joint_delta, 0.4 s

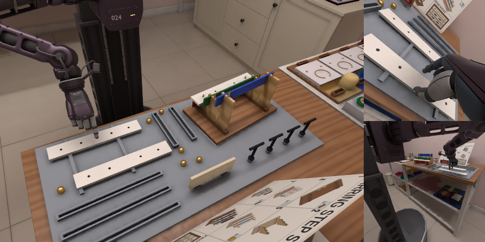R joints 101 71 -121 126 42 -56 76, 453 -250 855, 0 0 -100, 100 -4 0, 15, tips 17 31 105, 18 81 107, 5 37 62, -8 34 55, -18 33 50. Torso joints 602. Base. Camera 988 -301 1399, -57 40 -72, 51 86 8

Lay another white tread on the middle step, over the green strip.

R491488501485496508504533t495468500i494500498m500500500r500500500l500500500 B500500500
